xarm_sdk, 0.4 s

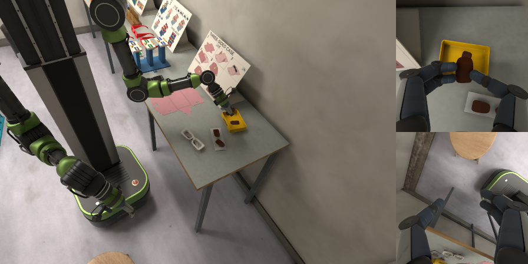R 574 -47 98, 6 9 -99, -82 -56 -10, 67, tips 0 -43 145, 12 42 146, -12 41 146. L 393 660 91, 20 52 -83, 95 -31 4, 21, tips 0 22 129, 12 -17 131, -12 -17 130. Base. Camera 961 -68 949, -48 44 -76, 59 80 8
right.set_servo_cartesian([573.9, -47.0, 98.4, -174.5, 2.2, -55.4])
right.set_gripper_position(453)
right.move_thumb(0.0, -42.7, 144.9)
right.move_index(11.5, 41.9, 146.0)
right.move_middle(-11.5, 41.4, 146.3)
left.set_servo_cartesian([393.0, 659.9, 91.1, 177.3, -33.9, 73.7])
left.set_gripper_position(143)
left.move_thumb(0.0, 21.6, 128.8)
left.move_index(11.5, -16.5, 130.6)
left.move_middle(-11.5, -16.8, 130.3)
base.move(0.0, 0.0, 0.0)

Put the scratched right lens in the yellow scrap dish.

right.set_servo_cartesian([574.0, -47.0, 98.3, -174.5, 2.2, -55.4])
right.set_gripper_position(457)
right.move_thumb(0.0, -43.7, 144.9)
right.move_index(11.5, 42.3, 146.1)
right.move_middle(-11.5, 42.4, 146.2)
left.set_servo_cartesian([410.9, 686.2, 81.4, 180.2, -40.2, 64.2])
left.set_gripper_position(42)
left.move_thumb(0.0, 16.5, 126.8)
left.move_index(11.5, -12.5, 128.6)
left.move_middle(-11.5, -12.7, 128.4)
